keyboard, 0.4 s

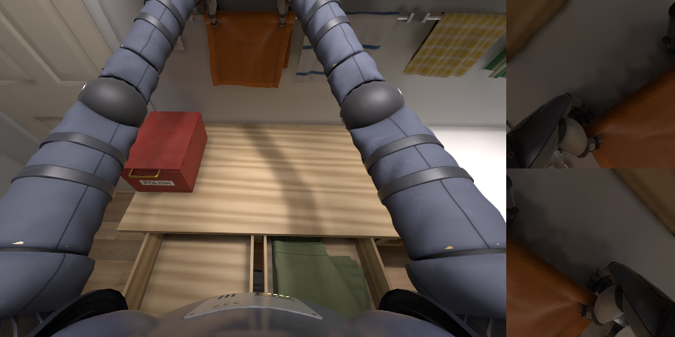R 93 126 730, 2 79 62, 2 -62 79, 31, tips 15 23 125, 21 69 125, 4 69 126, -13 70 122, -27 71 109. L -125 129 738, 2 79 61, -2 61 -79, 30, tips 15 -24 124, 21 -70 125, 4 -70 125, -13 -70 122, -27 -72 109. Base. Head 0 52. Camera 731, 0 79 62, 100 0 0

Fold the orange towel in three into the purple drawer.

R> x15 L> x15
